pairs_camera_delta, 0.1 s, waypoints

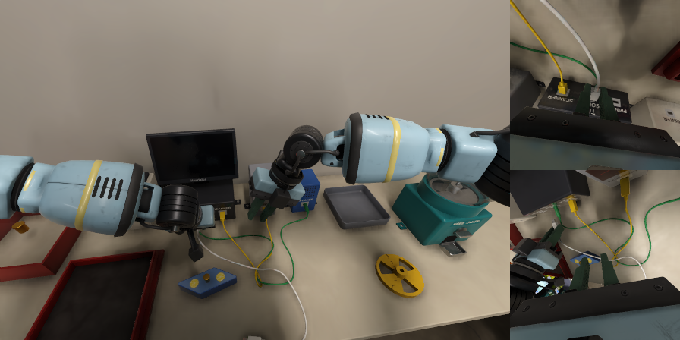R 7 110 507, -42 75 52, 90 26 36, 22. L -160 159 589, -6 42 91, -99 9 -10, 16. Base. Camera 557, 0 -78 -62

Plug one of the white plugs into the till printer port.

R: position x=+0 y=+0 z=+0 | L: position x=-16 y=+3 z=+6 rotation rx=-0.1 ry=+0.2 rz=-0.1 grip=-16 | base forward=+0 left=+1 turn_left=+0.0
